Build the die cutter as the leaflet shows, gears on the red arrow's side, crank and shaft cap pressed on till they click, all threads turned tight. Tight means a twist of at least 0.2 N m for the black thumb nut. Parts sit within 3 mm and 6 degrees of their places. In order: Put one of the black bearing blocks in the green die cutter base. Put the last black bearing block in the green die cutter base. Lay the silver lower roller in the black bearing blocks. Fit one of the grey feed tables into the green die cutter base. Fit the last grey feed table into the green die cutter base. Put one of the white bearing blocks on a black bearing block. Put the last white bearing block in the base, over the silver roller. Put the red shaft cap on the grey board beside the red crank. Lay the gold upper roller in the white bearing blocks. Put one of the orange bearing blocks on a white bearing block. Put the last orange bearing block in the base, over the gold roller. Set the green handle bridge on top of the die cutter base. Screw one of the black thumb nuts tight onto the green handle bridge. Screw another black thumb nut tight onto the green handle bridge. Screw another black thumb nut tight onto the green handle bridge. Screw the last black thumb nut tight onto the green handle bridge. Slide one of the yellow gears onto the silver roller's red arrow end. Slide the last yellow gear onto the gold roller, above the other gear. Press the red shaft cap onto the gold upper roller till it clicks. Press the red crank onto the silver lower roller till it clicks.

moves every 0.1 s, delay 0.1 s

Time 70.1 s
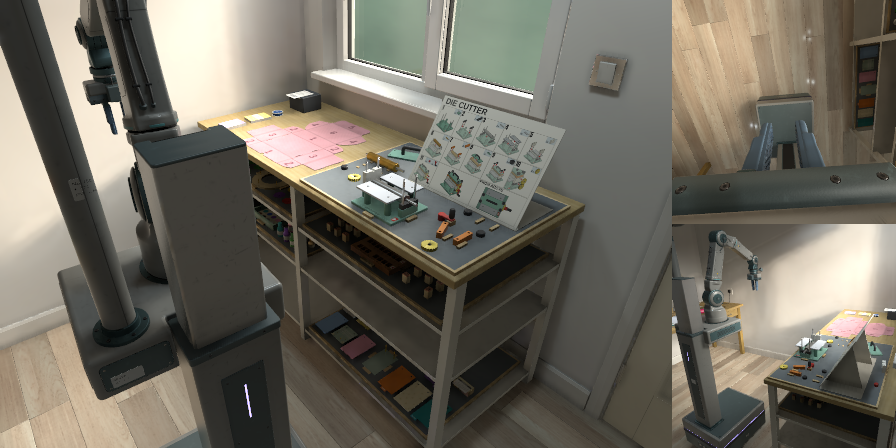C531 R365607536499600501581500558024e411511471

B460496583
B461496580
B462496578
B464496574
R501500501 B465497570
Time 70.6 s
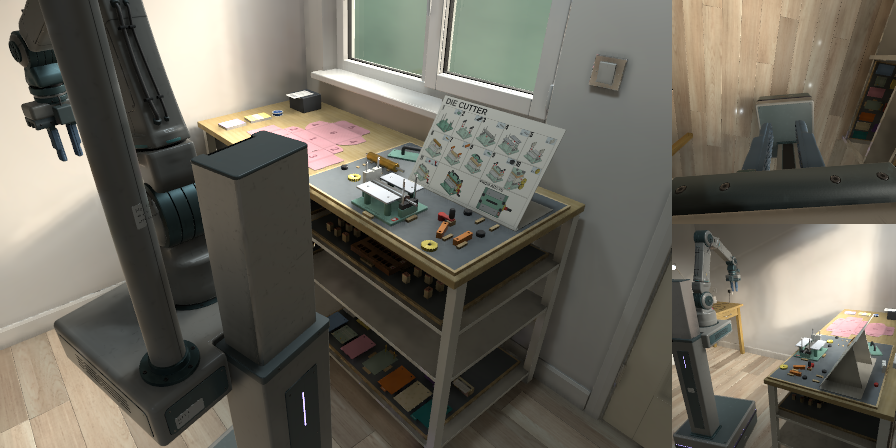C531 R353607497499600500560500580024e416511449

B467497565
B468497561
B470497559
B472498553
B475498548
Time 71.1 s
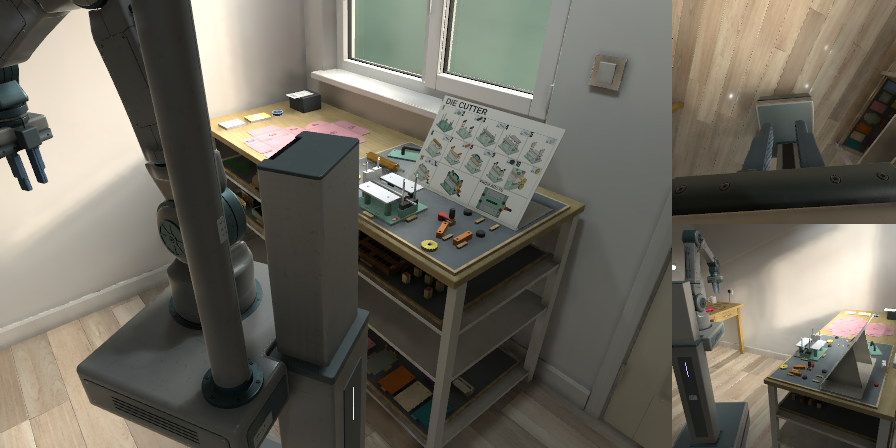C531 R352607463499600500538500592024e425511432

B477498544
B479498542
B480498536
R500500501 B483499531
B485499527
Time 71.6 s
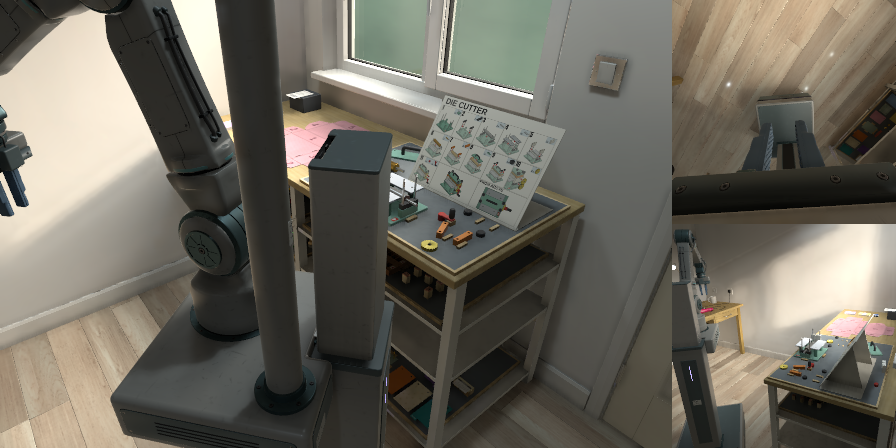C531 R357607440499600500522500598024e434511421

B488499523
B490499521
B492499515
R500500501 B494499511
B497499507
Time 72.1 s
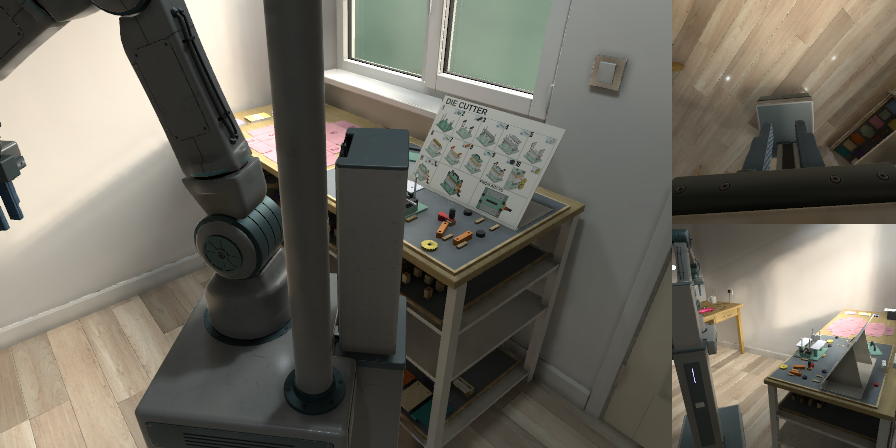C531 R361607429499600500514500599024e439511417

hold
B496499503
B491499503
B485499501
B480499495
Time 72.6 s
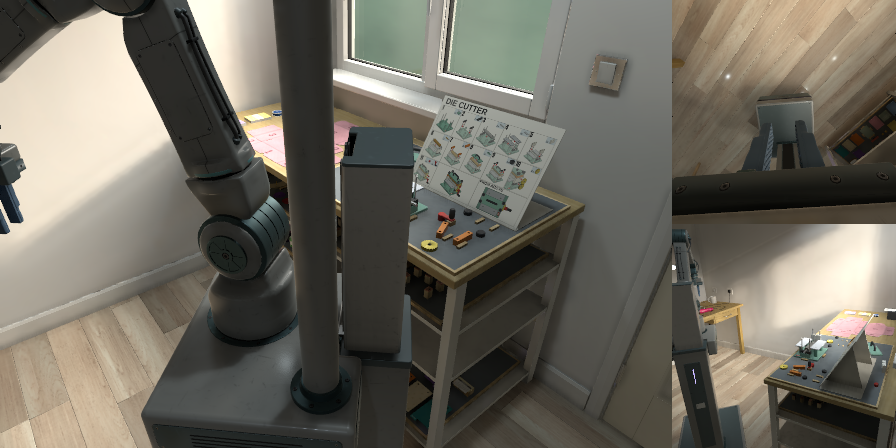C531 R362607427499600500512500599024e441511416

B474499493
B469500491
B464500488
B459501487
B454501487
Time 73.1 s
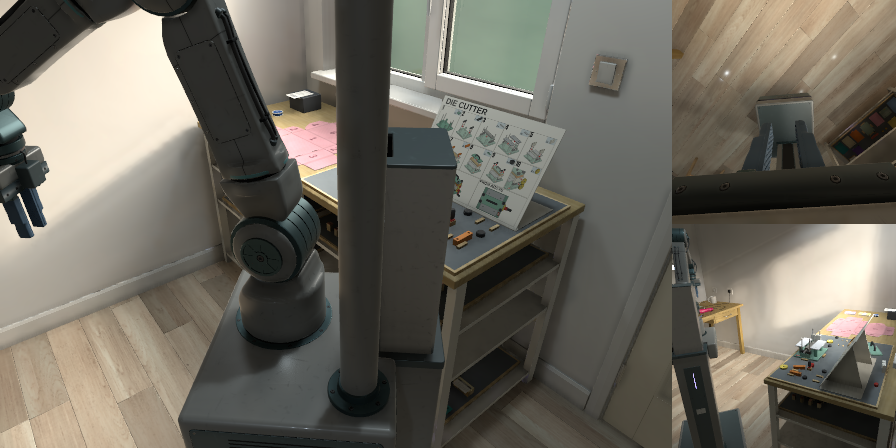C531 R376607423499600500510500599024e455511414

B450502488
B446502490
B442502491
B438502493
B435502494
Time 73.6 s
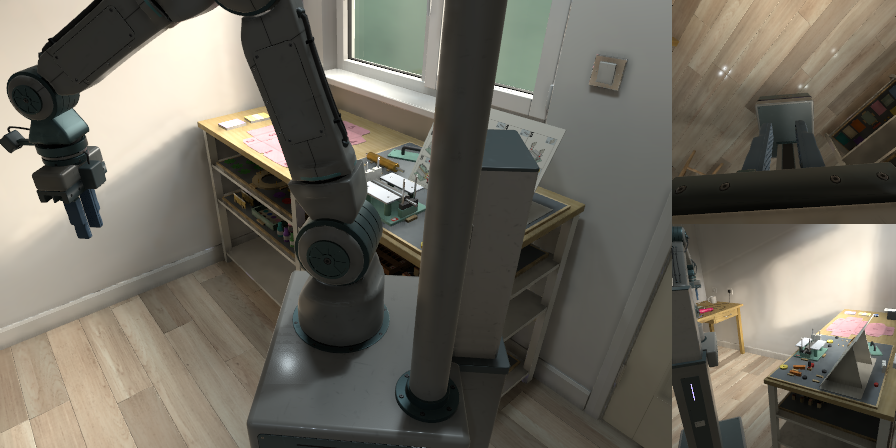C531 R402607422499600500511500599024e480511412

B432503496
B429502498
B426502500
B424502502
B423502502
